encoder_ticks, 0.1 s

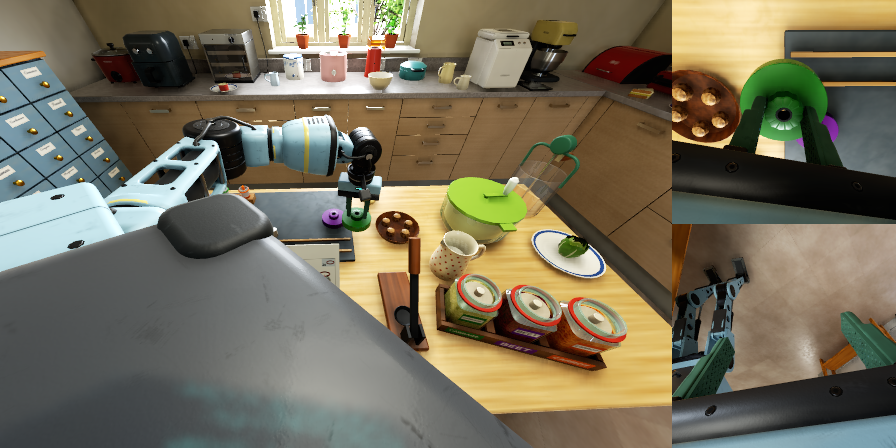R joints 17 103 9 116 -67 107 -151, 285 -460 351, -23 0 -97, 0 -100 0, 110. L joints 96 52 -91 89 -94 83 68, 510 334 160, -1 0 -100, -51 86 0, 37. Torso joints 495. Base. Head 42 46. Camera 104 54 620, 52 46 -72, 67 -74 0
2236,3222,2147,3370,1290,3261,325,110,3139,2637,1010,3057,978,2997,2822,37,495,0,0,2048,2525,2572

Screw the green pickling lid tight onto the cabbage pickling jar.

2238,3221,2147,3370,1290,3262,326,110,3153,2553,1016,3013,985,3010,2951,29,495,0,0,2048,2524,2572
